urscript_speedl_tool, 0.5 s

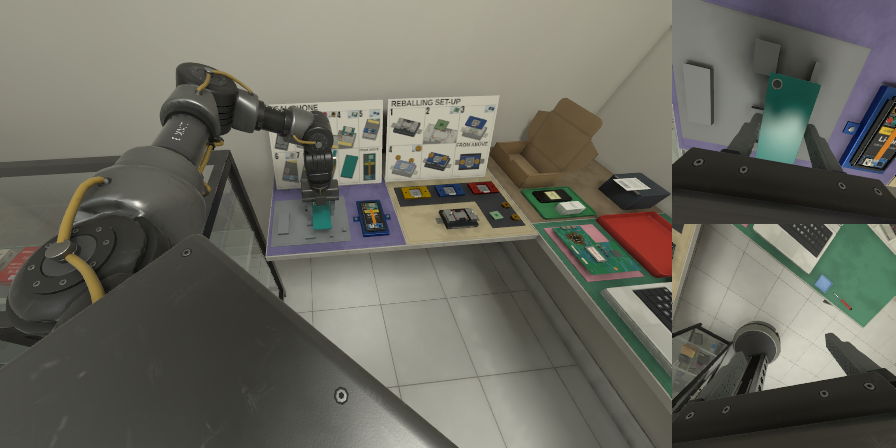R 594 163 -10, 0 100 0, 80 0 -60, 110. L -49 591 535, -1 100 0, 100 1 10, 59. Base. Head 37 51. Camera 1391, 0 77 63, 100 0 0

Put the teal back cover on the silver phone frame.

speedl(in_tool([0.000, 0.000, 0.000, 0.00, 0.00, 0.00]), a=5) # right
rq_move(0) # right
speedl(in_tool([0.000, 0.224, 0.000, 0.00, 0.00, 0.00]), a=5) # left
rq_move(131) # left
set_base([0.000, 0.000, 0.000])
set_head([0.00, 0.00])
